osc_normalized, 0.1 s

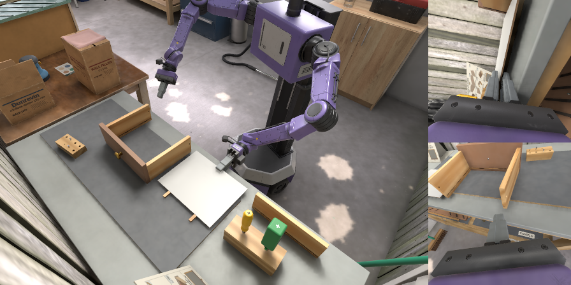R 657 -144 858, 62 54 -57, 65 -76 0, 0. L 592 330 780, 95 32 -4, -4 -1 -100, 11. Base. Camera 947 845 1624, -36 -57 -74, -87 49 4

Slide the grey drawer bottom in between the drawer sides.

[0.000, 0.000, 0.000, 0.000, 0.000, 0.000, 1.00, 0.019, 0.005, 0.001, 0.000, 0.000, 0.000, 0.75, 0.000, 0.000, 0.000]
